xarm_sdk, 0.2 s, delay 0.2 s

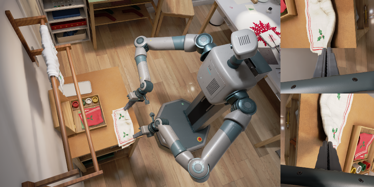R 626 -108 59, 53 10 -84, 85 -1 53, 2. L 628 107 60, 53 -11 -84, -85 1 -53, 2. Base. Camera 898 434 1448, -26 -40 -88, -93 34 13
right.set_servo_cartesian([625.6, -107.6, 59.5, 147.8, -5.2, 92.6])
right.set_gripper_position(14)
left.set_servo_cartesian([627.6, 106.6, 60.0, -147.9, -4.9, -93.9])
left.set_gripper_position(12)
base.move(0.0, 0.0, 0.0)

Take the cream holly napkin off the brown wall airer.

right.set_servo_cartesian([590.8, -107.1, 37.1, 147.9, -5.2, 92.6])
right.set_gripper_position(0)
left.set_servo_cartesian([592.5, 107.4, 37.9, -148.0, -4.8, -93.8])
left.set_gripper_position(0)
base.move(0.1, 0.0, 0.0)
